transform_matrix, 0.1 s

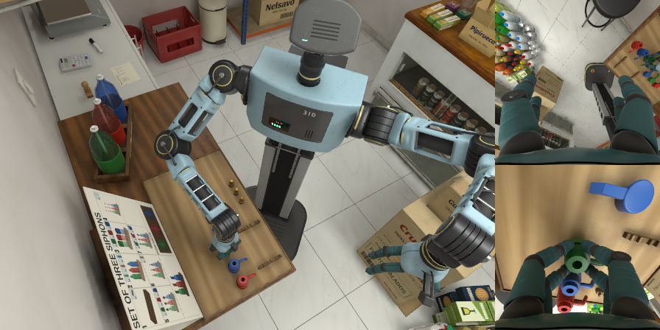R 436 -86 52, 0 0 -100, -90 44 0, 8, tips 20 -12 130, 19 12 131, -19 13 130, -19 -13 131. L 466 348 444, 0 0 -100, 0 -100 0, 112, tips 19 66 131, 19 -66 131, -19 -66 131, -19 66 131. Base. Camera 780 47 1165, -52 -14 -84, -35 94 7
right matrix: -0.440 -0.898 0.000 0.436 -0.898 0.440 -0.001 -0.086 0.001 0.000 -1.000 0.052; gripper: 0.008; thumb: 0.020 -0.012 0.130; index: 0.019 0.012 0.131; middle: -0.019 0.013 0.130; ring: -0.019 -0.013 0.131
left matrix: 1.000 0.001 -0.003 0.466 0.001 -1.000 -0.002 0.348 -0.003 0.002 -1.000 0.444; gripper: 0.112; thumb: 0.019 0.066 0.131; index: 0.019 -0.066 0.131; middle: -0.019 -0.066 0.131; ring: -0.019 0.066 0.131
base: 0.000 0.000 0.000

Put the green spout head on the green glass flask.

right matrix: -0.339 -0.941 -0.001 0.424 -0.941 0.339 -0.003 -0.127 0.003 0.000 -1.000 0.081; gripper: 0.000; thumb: 0.018 0.008 0.119; index: 0.019 -0.021 0.110; middle: -0.019 -0.018 0.111; ring: -0.019 0.019 0.111
left matrix: 1.000 0.001 -0.003 0.465 0.001 -1.000 -0.001 0.348 -0.003 0.001 -1.000 0.444
